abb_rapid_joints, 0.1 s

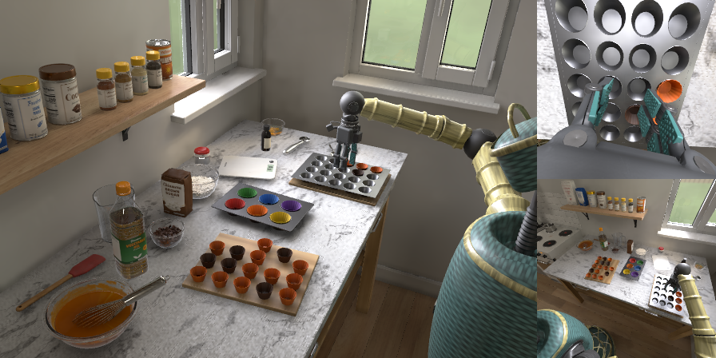R joints 107 65 89 97 99 103 -145, 723 -459 82, 1 0 -100, -5 -100 0, 52. Torso joints 435. Base. Camera 18 1096 913, 49 -73 -48, -82 -57 4
MoveAbsJ [107.1,65.3,89.0,96.8,98.9,103.1,-144.7], vmax, fine, tool0;
g_MoveTo 52.4;
Set_torso [435.3];
Set_base [0.0,0.0,0.0];

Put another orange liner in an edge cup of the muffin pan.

MoveAbsJ [106.4,62.8,90.4,101.2,100.4,102.7,-139.4], vmax, fine, tool0;
Set_base [0.1,0.0,0.0];
